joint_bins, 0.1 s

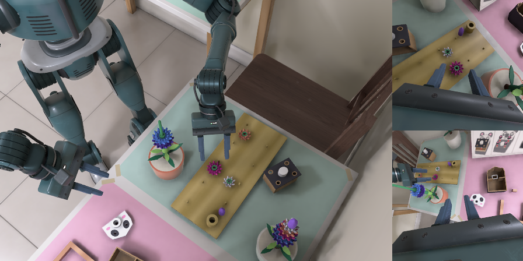R joints 54 28 -24 98 -115 97 5, 549 -142 226, 34 51 -79, 63 -75 -21, 30. L joints 53 38 -54 95 -127 68 16, 583 152 78, 49 -28 -82, -50 -86 0, 55. Torso joints 425. Camera 942 -131 1041, -41 26 -88, 56 83 -2

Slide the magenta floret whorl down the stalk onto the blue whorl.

128 128 128 128 128 128 128 70 127 126 127 125 126 125 127 126 128
